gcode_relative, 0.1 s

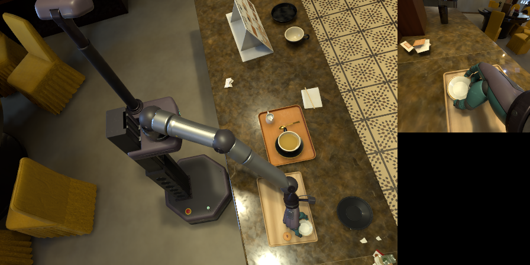R 621 -520 23, 41 -28 -87, -56 -83 0, 43, tips 15 6 124, 15 83 125, 6 44 69, -10 40 61, -21 40 55. Base. Camera 440 -691 1532, -14 44 -89, 97 -13 -21

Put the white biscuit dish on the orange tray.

G91 G1 X0.0 Y0.0 Z0.0 A0.0 B0.0 C0.0 S28.2
M100 (little) -0.3 0.2 -1.3
